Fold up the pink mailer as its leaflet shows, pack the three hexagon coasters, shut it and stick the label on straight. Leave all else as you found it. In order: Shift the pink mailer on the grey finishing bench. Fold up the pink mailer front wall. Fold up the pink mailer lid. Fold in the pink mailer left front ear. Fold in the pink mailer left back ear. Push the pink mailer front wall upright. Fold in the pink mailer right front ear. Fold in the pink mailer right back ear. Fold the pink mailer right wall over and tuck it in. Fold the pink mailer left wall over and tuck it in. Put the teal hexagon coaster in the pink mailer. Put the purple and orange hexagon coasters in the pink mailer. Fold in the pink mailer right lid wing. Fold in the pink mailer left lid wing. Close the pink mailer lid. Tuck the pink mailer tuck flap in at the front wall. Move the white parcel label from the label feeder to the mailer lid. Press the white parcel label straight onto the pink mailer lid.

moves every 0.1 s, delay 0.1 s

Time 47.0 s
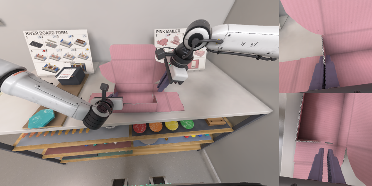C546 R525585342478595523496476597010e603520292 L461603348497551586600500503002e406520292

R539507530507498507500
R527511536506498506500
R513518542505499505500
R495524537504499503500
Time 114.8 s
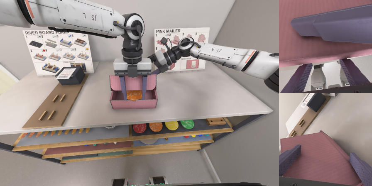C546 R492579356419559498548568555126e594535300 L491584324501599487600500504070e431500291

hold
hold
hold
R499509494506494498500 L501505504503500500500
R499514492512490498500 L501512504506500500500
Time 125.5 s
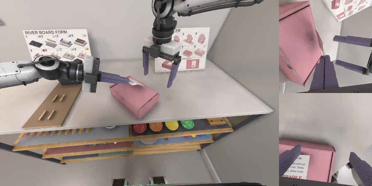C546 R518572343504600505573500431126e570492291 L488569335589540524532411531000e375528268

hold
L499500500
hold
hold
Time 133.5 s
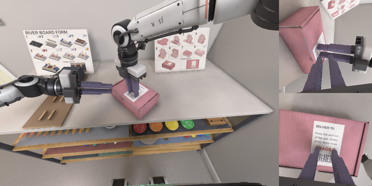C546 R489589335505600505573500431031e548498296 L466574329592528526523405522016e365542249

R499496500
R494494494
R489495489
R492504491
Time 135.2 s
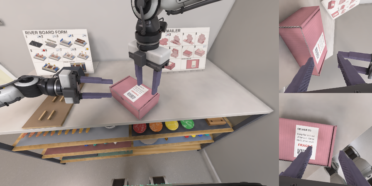C546 R507569325504600506573501431069e568485286 L466574329592528526523405522061e364542248

hold
hold
hold
hold
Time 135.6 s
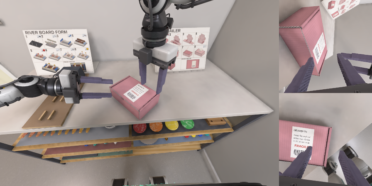C546 R509568325505600505573500431069e570485285 L466574329592528526523405522061e365542248

R500500500
hold
hold
hold
hold
L500499499
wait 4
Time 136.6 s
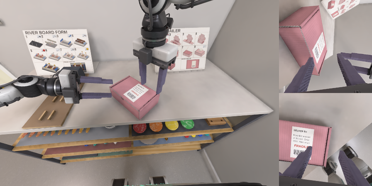C546 R509568325504600505573500431069e570485285 L466574329592528526523405522061e364542248

hold
hold
hold
hold
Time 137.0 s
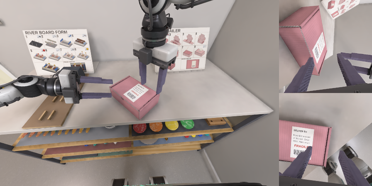C546 R509568325504600505573500431069e570485285 L466574329592528526523405522061e364542248

hold
hold
hold
hold
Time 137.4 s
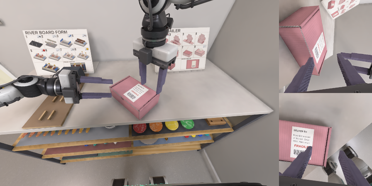C546 R509568325504600505573500431069e570485285 L466574329592528526523405522061e364542248

done
